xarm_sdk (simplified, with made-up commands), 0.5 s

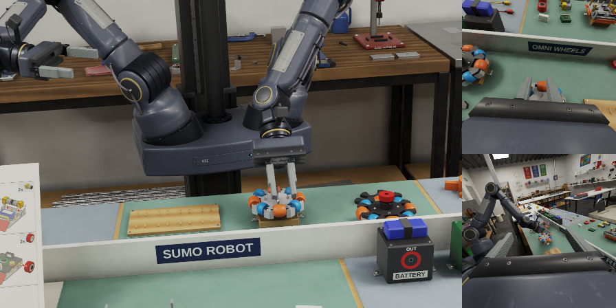R 306 -362 339, 50 86 -7, 86 -50 -10, 110. L 567 13 82, 76 -13 -64, -17 -99 -1, 30. Base. Camera 1892 -384 717, -91 20 -37, 23 97 -5
right.set_servo_cartesian([306.0, -362.4, 339.4, -123.8, -82.9, 3.5])
right.set_gripper_position(850)
left.set_servo_cartesian([567.0, 12.8, 82.3, -179.6, -50.0, -10.3])
left.set_gripper_position(232)
base.move(0.0, 0.0, 0.0)

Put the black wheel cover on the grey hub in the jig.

right.set_servo_cartesian([306.0, -362.0, 339.6, -124.7, -83.0, 4.4])
left.set_servo_cartesian([539.1, 131.8, 88.8, -179.8, -48.5, -8.0])
left.set_gripper_position(348)
base.move(-0.2, 0.2, 0.0)
